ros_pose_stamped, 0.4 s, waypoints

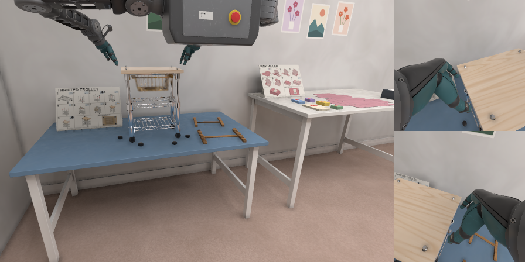R 504 -34 460, 3 41 -91, 100 -1 3, 55, tips 15 -1 125, 15 94 125, 6 43 74, -10 40 66. L 508 347 457, 3 -43 -90, -100 1 -4, 55, tips 15 1 125, 15 -94 125, 6 -44 74, -10 -40 66. Base. Camera -856 325 529, 89 -30 -34, -31 -95 2
right_pose: {position: {x: 0.5044, y: -0.0344, z: 0.4600}, orientation: {x: -0.691, y: -0.692, z: -0.159, w: 0.136}}
right_gripper: {position: 0.0547}
right_thumb: {thumb_x: 0.0155, thumb_y: -0.0010, thumb_z: 0.1245}
right_index: {index_x: 0.0148, index_y: 0.0942, index_z: 0.1252}
right_middle: {middle_x: 0.0063, middle_y: 0.0433, middle_z: 0.0743}
right_ring: {ring_x: -0.0098, ring_y: 0.0401, ring_z: 0.0662}
left_pose: {position: {x: 0.5084, y: 0.3471, z: 0.4568}, orientation: {x: 0.682, y: -0.697, z: 0.168, w: 0.146}}
left_gripper: {position: 0.0550}
left_thumb: {thumb_x: 0.0155, thumb_y: 0.0011, thumb_z: 0.1247}
left_index: {index_x: 0.0151, index_y: -0.0943, index_z: 0.1253}
left_middle: {middle_x: 0.0062, middle_y: -0.0435, middle_z: 0.0744}
left_ring: {ring_x: -0.0098, ring_y: -0.0398, ring_z: 0.0656}
base: {forward: 0.0000, left: 0.0000, turn_left: 0.000}

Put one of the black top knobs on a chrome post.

right_pose: {position: {x: 0.5056, y: -0.0350, z: 0.4611}, orientation: {x: -0.691, y: -0.692, z: -0.160, w: 0.136}}
right_thumb: {thumb_x: 0.0157, thumb_y: -0.0007, thumb_z: 0.1243}
right_index: {index_x: 0.0154, index_y: 0.0943, index_z: 0.1257}
right_middle: {middle_x: 0.0063, middle_y: 0.0427, middle_z: 0.0736}
right_ring: {ring_x: -0.0098, ring_y: 0.0401, ring_z: 0.0663}
left_pose: {position: {x: 0.5086, y: 0.3460, z: 0.4566}, orientation: {x: 0.682, y: -0.697, z: 0.167, w: 0.146}}
left_thumb: {thumb_x: 0.0152, thumb_y: 0.0011, thumb_z: 0.1247}
left_index: {index_x: 0.0151, index_y: -0.0945, index_z: 0.1252}
left_middle: {middle_x: 0.0062, middle_y: -0.0435, middle_z: 0.0745}
left_ring: {ring_x: -0.0099, ring_y: -0.0398, ring_z: 0.0657}
base: {forward: 0.0000, left: -0.0002, turn_left: 0.000}
